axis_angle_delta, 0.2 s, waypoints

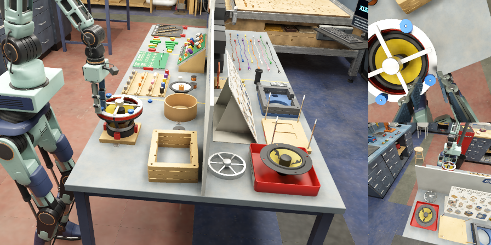R 340 -56 169, 1 0 -100, -11 -99 0, 36. Base. Camera 757 -1196 831, -6 85 -53, 99 10 4

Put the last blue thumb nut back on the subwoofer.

position: 0.0 0.0 0.4; rotation: 0.44 -0.13 0.89 0.3
base: 0.0 0.0 0.0
